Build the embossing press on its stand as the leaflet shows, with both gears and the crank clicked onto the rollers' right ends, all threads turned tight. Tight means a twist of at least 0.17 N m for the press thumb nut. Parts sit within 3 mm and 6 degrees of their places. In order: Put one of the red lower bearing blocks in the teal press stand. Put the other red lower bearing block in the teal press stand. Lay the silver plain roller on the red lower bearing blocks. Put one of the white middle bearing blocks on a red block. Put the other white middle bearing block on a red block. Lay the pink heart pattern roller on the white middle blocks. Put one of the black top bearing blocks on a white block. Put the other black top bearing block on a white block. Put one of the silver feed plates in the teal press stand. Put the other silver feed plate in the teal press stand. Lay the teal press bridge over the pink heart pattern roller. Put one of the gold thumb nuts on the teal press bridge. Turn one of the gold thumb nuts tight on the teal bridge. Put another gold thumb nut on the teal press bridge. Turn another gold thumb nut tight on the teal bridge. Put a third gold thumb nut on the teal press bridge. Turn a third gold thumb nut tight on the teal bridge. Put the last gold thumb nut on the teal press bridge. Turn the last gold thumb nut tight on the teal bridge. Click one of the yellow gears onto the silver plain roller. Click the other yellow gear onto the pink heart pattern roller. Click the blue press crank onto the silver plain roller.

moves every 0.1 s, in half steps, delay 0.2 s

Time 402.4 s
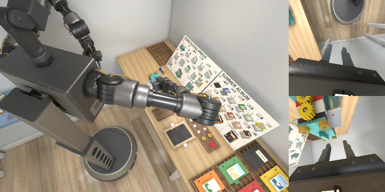C557 R509709421465563570410499456039e559635328 L416690429500600501400500492032e381584465

R435520556439500469500 L498500500
R437522556439500469500e422454761
R440522551442500471500e394452737
R445522546446500474500
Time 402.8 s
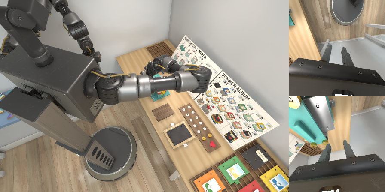C557 R495713433481591538410500456039e552630376 L415690428500600500400500492032e382584464

R451522536458502479500 L498502499
R458518531470502485500
R472518521484500492500
R483514514493500496500
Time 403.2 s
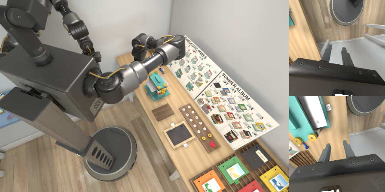C557 R484717442497600506410500456039e529626408 L415690428500600500400500492032e382584465

R493510506
hold
hold
hold
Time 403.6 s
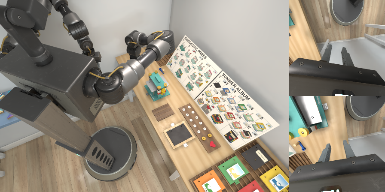C557 R481720445501600500410500456039e525627412 L415690428500600500400500492032e382584465

B504500499
B516500497
B531500494
B538500493
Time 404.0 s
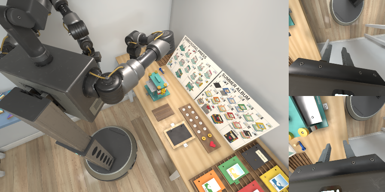C557 R482719447501600501410501457039e526627413 L416689430500600501400500493032e383584467

B533500493
B519500496
hold
hold
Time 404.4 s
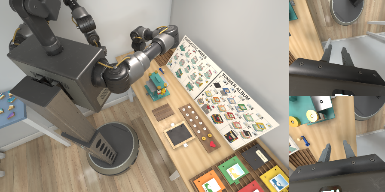C557 R490721460500600499409499458039e532627423 L424690445500600499400499494032e390584479

B500500500
B502500500
B504500499
B506500499
